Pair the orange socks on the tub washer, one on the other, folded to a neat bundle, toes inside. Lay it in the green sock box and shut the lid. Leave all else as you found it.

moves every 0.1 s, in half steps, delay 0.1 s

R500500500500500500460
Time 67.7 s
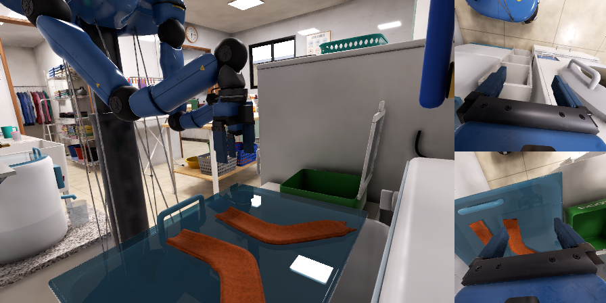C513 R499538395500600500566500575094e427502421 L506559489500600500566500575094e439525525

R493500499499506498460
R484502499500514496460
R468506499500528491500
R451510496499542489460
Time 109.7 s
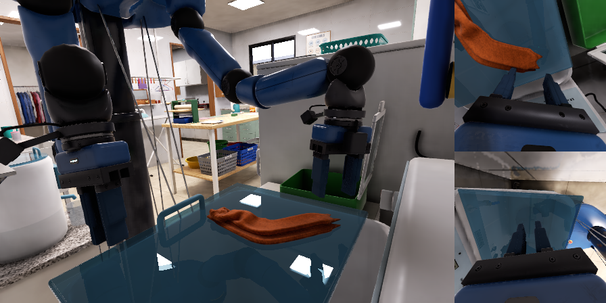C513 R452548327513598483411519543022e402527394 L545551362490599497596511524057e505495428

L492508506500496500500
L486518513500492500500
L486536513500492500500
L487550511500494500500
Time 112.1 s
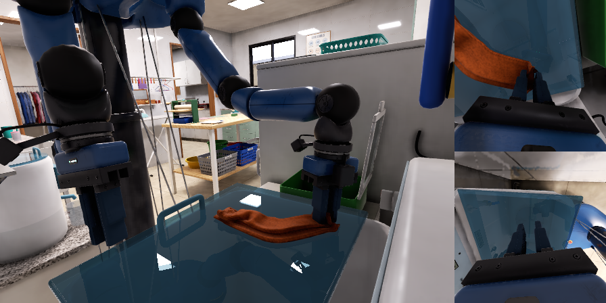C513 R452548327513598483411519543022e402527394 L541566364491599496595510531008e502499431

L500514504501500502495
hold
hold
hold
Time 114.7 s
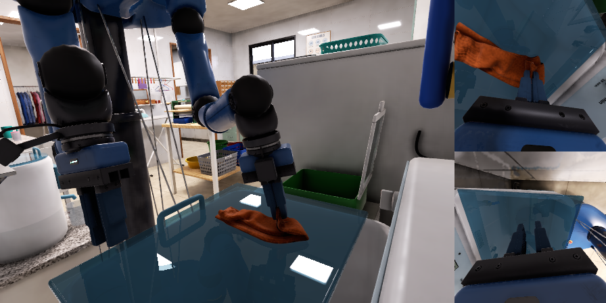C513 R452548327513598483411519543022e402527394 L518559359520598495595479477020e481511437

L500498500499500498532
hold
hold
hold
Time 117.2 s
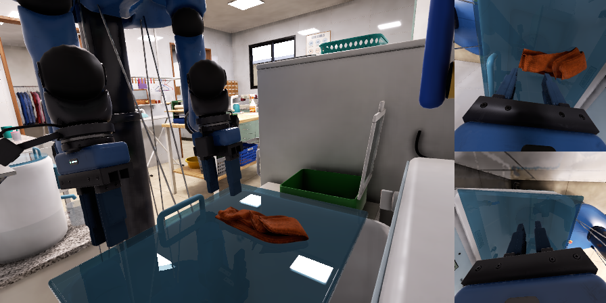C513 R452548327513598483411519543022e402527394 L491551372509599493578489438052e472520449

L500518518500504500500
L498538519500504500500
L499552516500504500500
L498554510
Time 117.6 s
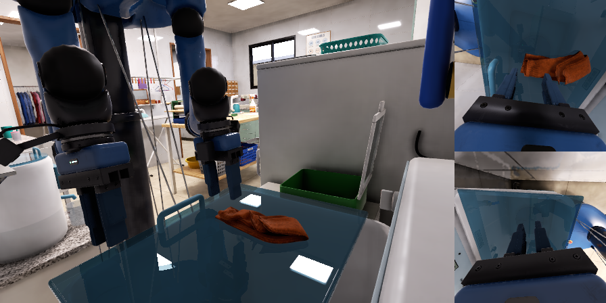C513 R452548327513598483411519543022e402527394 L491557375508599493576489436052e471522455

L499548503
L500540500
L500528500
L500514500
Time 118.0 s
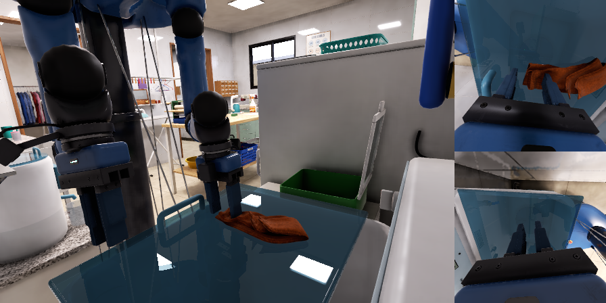C513 R452548327513598483411519543022e402527394 L491566376508599493576490436052e470523456

hold
L500514500
hold
L500514500499500498460
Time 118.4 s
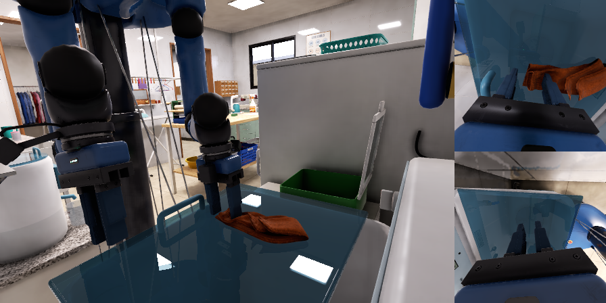C513 R452548327513598483411519543022e402527394 L491566376508599494576490436052e471523456

L500514500499500498460
L500514500499500498460
hold
L504514498499500498460
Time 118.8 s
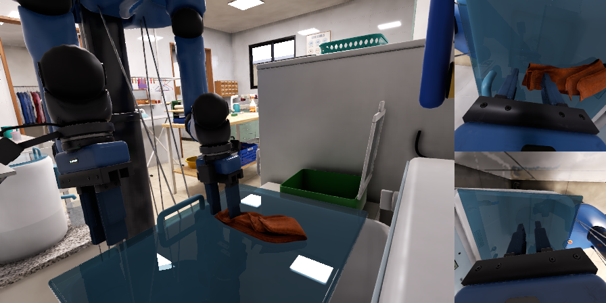C513 R451548328513598483412519543022e402527394 L490566377507600494576491435026e470523456

L506514495497500499468
L505512496499500498500
L501514502
hold
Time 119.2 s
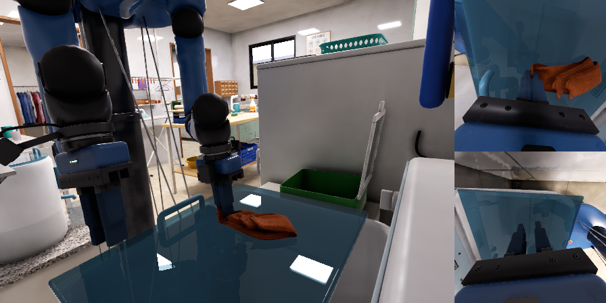C513 R452548327513598483411519543022e402527394 L491566375509599492576488436004e470523456

hold
hold
hold
hold
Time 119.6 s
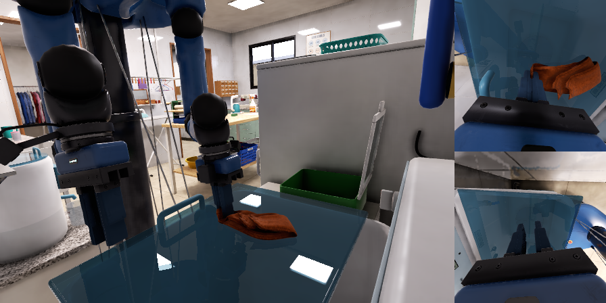C513 R452548327513598483411519543022e402527394 L491566375509599492576488436004e470523457

L503496501
L505476497
L517454485502500504500
L530438475501498506500
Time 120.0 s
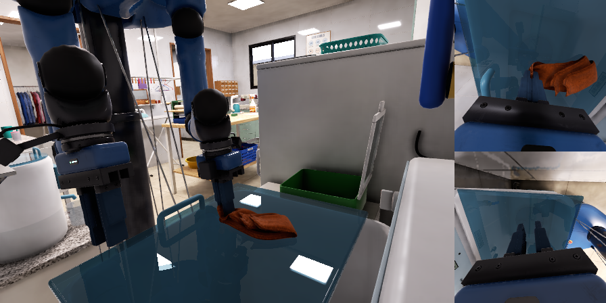C513 R452548327512598483411519543022e402527394 L493561374508599493576490436004e471522454

L540436468501498506500
L547442460502498508500
L556462451506498508500
L560486449511498508500
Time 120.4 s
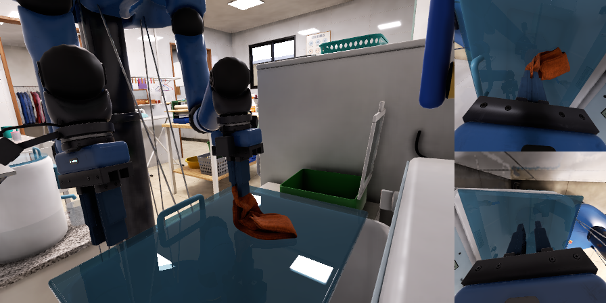C513 R452548327513598483411519543022e402527394 L505549364501600497577497437004e479514441

L552514455515498513500
L539532466517498516500
L524534480515498517500
L511528490511498515500
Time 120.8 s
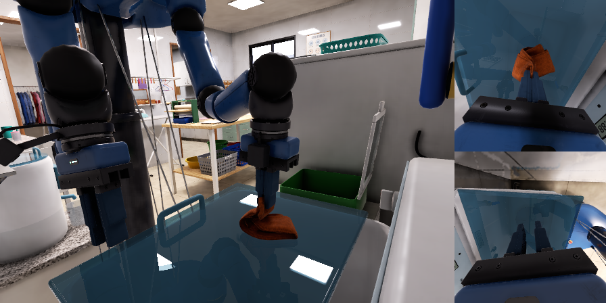C513 R452548327512598483411519543022e402527394 L513555357489599509578514439004e488502427

L504516498506500508500
L501504502502500504500
hold
L498500501
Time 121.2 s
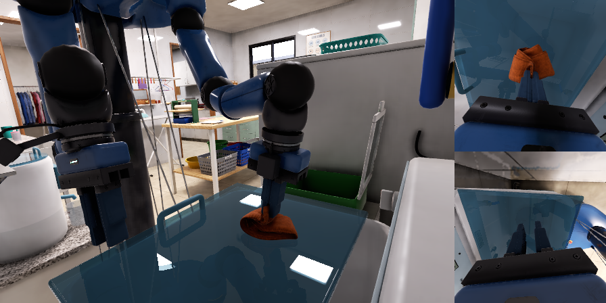C513 R452548327513598483411519543022e402527394 L513557357487599510577517439004e490499425

hold
hold
L500500500500500500536
hold
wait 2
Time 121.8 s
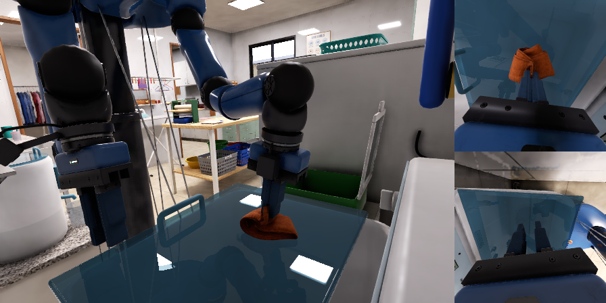C513 R452548327512598483411519543022e402527394 L513557357487599510577517439025e490499425

hold
hold
hold
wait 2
L505500497497500493500
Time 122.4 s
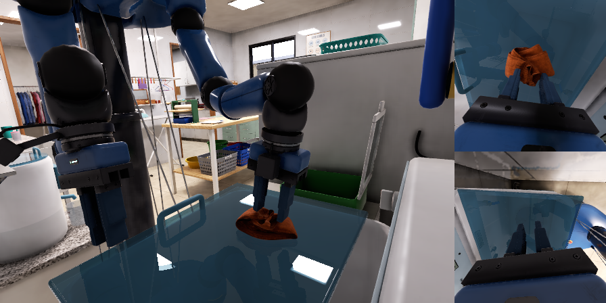C513 R452548327513598483411519543022e402527394 L513557357487599510577517439040e490499425

L513502489488500484500
L524504480484500481500
L537504471488500484500
L541488469493500490500
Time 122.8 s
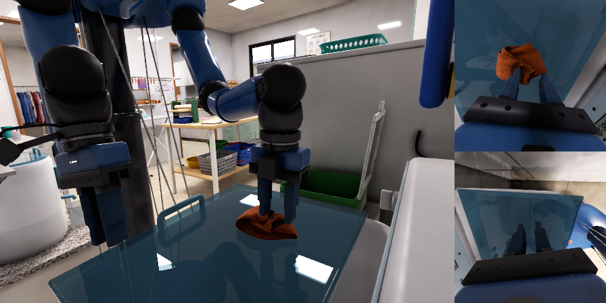C513 R452548327513598483411519543022e402527394 L518558353499600501579502438040e489501426

L534468473
L515460489497482499500
L495462509498454501500
L482474522500432500500
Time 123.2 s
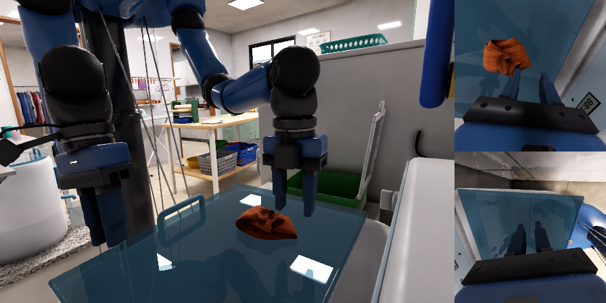C513 R452548327512598483411519543022e402527394 L522550351500600500588500452040e491498424

L476486525500418500500
L474496528500412500500
L475498527500408500500
L475498527500406500500
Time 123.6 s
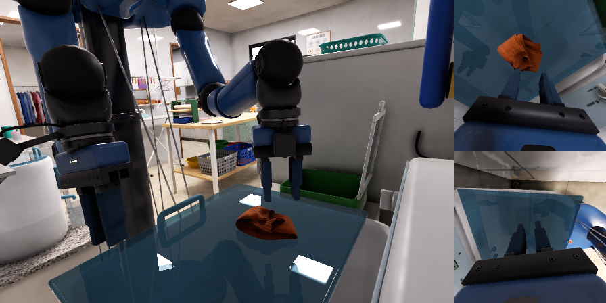C513 R452548327513598483411519543022e402527394 L517548356501600499599499515040e487504429

L474498528499404503500
L474498525499410503500
L478498524500420500500
L483500519500436500500
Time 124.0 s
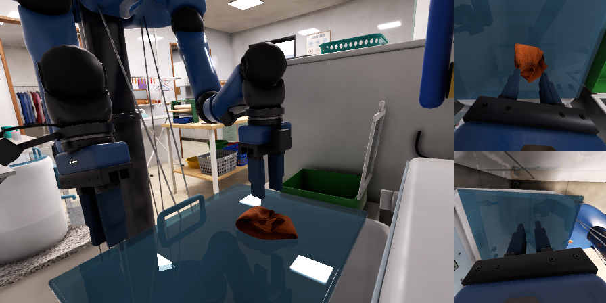C513 R452548327513598483411519543022e402527394 L511548362501600499563500577040e484509435

L488500512500456500500
L494500505500476500500
hold
hold
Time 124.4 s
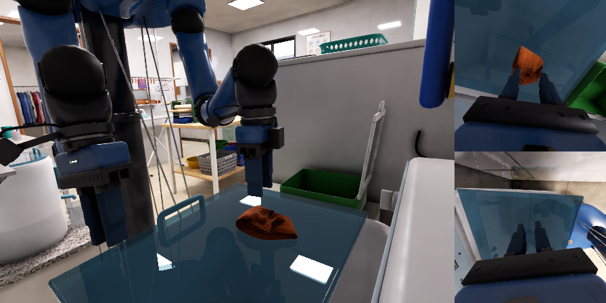C513 R452548327513598483411519543022e402527394 L510548364501600499550500586040e483511436

L501498502501500502540
L501498502500500500540
L500500500500500500540
L498500501500500500540
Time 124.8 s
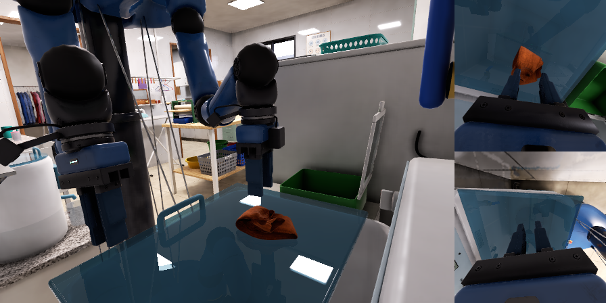C513 R452548327512598483411519543022e402527394 L510548364500600499550500586050e483511436

L500498500500500500540
L500500500500500500530
hold
hold
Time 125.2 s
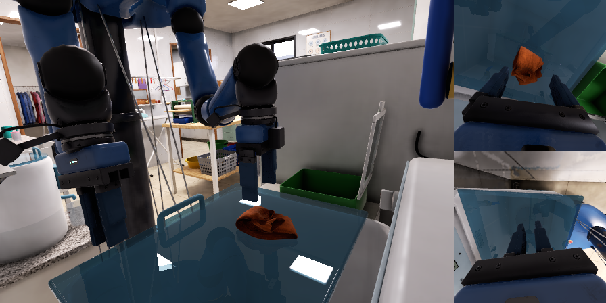C513 R452548327512598483411519543022e402527394 L510548364500600499550500587094e483511436

hold
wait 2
L501508497
L503522492
L503538488
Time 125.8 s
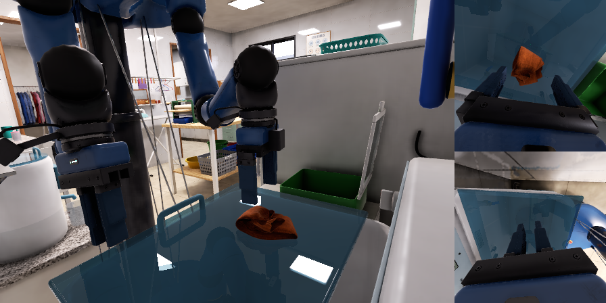C513 R452548327513598483411519543022e402527394 L510550363500600499550500587094e483511436

L503550488503500501500
L502554490
L500552496
L500544500
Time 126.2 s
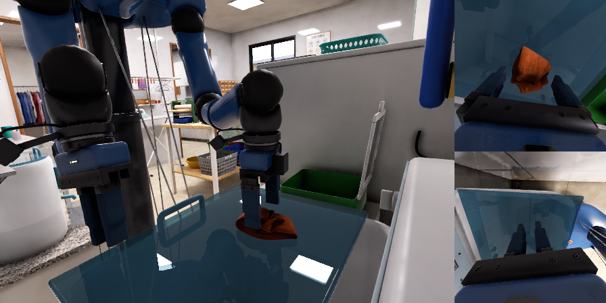C513 R452548327512598483411519543022e402527394 L510563361500600501550499587094e483510435

L501536502
L501522502
hold
hold
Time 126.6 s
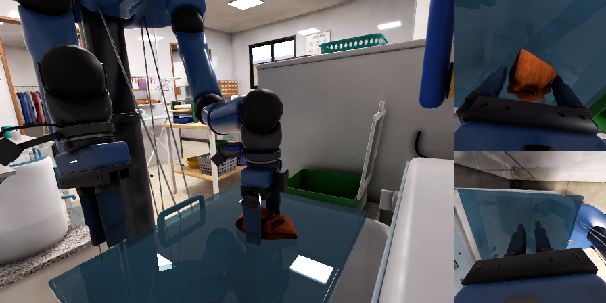C513 R452548327513598483411519543022e402527394 L510567361500600501550500587094e483510436

L500500500500500500460
L500500500500500500460
L500500500500500500460
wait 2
L498500501500500500490
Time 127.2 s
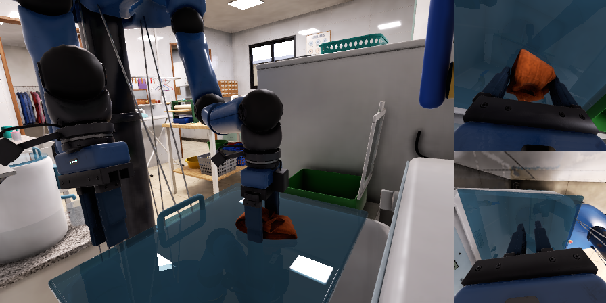C513 R452548327513598483411519543022e402527394 L510567361500600500550500587066e483510435

L498500501500500500490
L501500502500500500490
L500500500500500500490
L500500500500500500490
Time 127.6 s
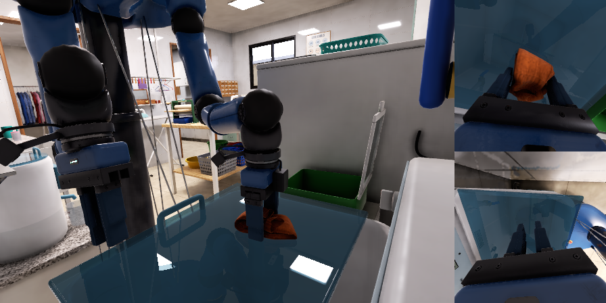C513 R452548327513598483411519543022e402527394 L510567361500600500550500587056e483510436

L500500500500500500490
L500500500500500500490
L500500500500500500490
L500500500500500500490
hold
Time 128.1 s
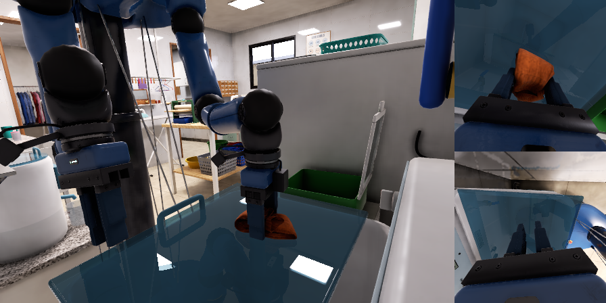C513 R452548327513598483411519543022e402527394 L510567361500600500550500586050e483510436

L500498500500500500490
hold
hold
hold
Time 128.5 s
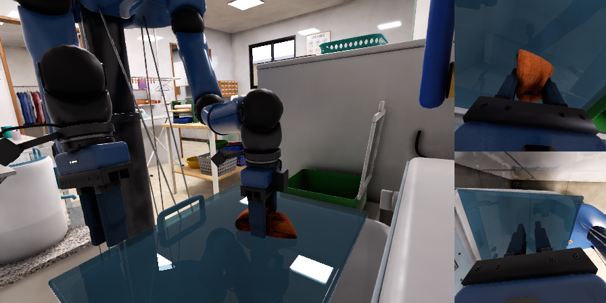C513 R452548327512598483411519543022e402527394 L510567361500600500550500586040e483510436

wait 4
R500498500
R500488500e500490500 L501488502e500490500
R500472500e500472500 L501472502e500472500
R501458502e500460500 L500458500e500460500
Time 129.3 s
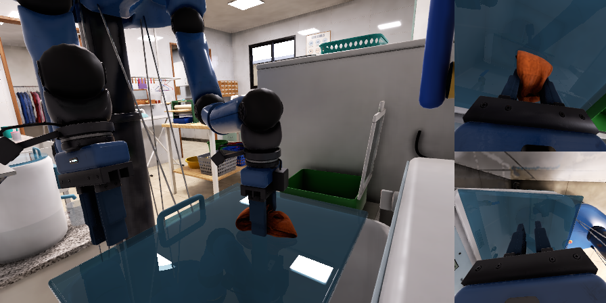C513 R452545327513598483411519543022e403525394 L511564361500600500550500586040e483508436

R499452503e501458497 L498452501e500458500
R498452501e503460496 L498452501e500460500
R500460500e500460500 L500460500e500460500
R500476500e497466504 L500476500e500466500
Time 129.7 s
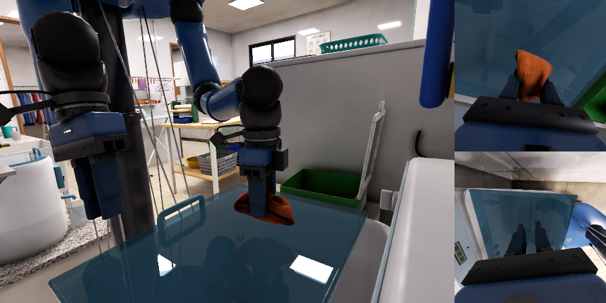C513 R452536327513598483411519543022e403515394 L510555361500600500550500586040e483499436

hold
hold
R500500500
hold
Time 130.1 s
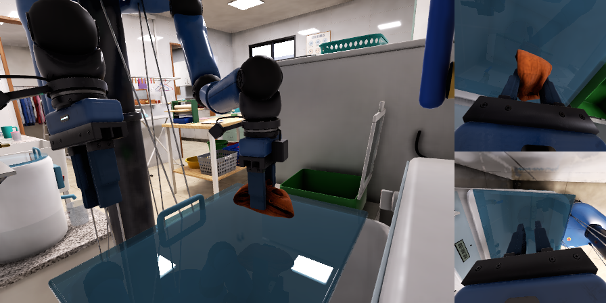C513 R452534327512598483411519543022e402513394 L510553361500600500550500586040e483497436

hold
hold
L511498513500502500500
L526498527
L545498547500504500500
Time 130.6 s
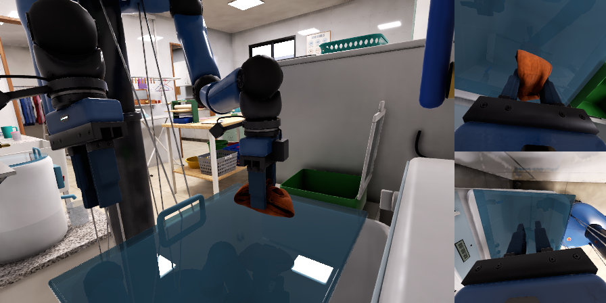C513 R452534327513598483411519543022e402514394 L512553363500600500551500586040e484498438

L560498565500506500500
L572498576500506500500
L580498584500506500500
L582498589502508499500
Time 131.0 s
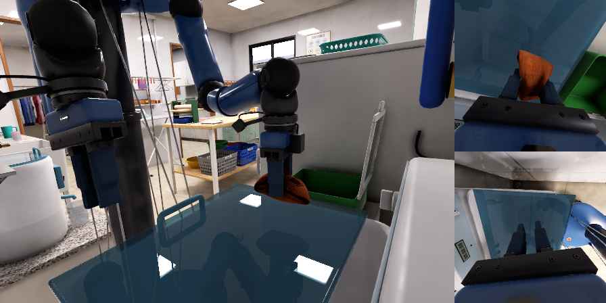C513 R452534327513598483411519543022e402513394 L526552377500600500554500584040e487502448

L584498588501508497500
L583498587500508500500
L582498587500508500500
L582496587502506499500
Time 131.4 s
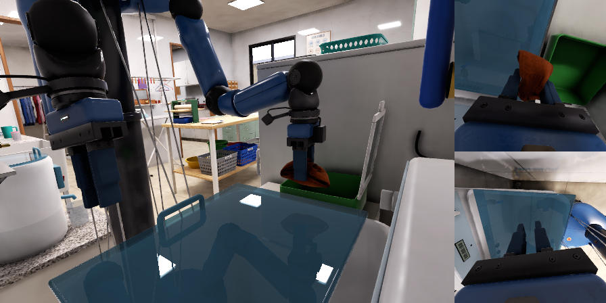C513 R452534327513598483411519543022e402513394 L547552399500600499560501580040e492505457

L581498586502506499500
L571508575501506497500
L558520561499506498500
L532528535
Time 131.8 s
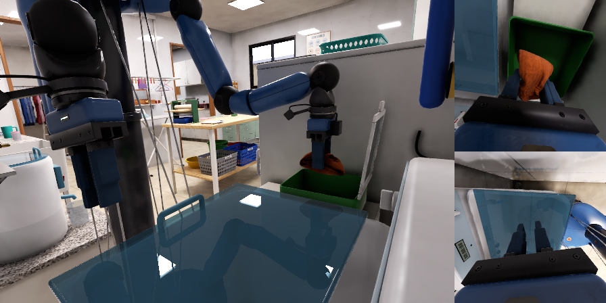C513 R452534327513598483411519543022e402513394 L562554416500600499564500577040e498504462

L511530510
L500520500502500499500
hold
hold
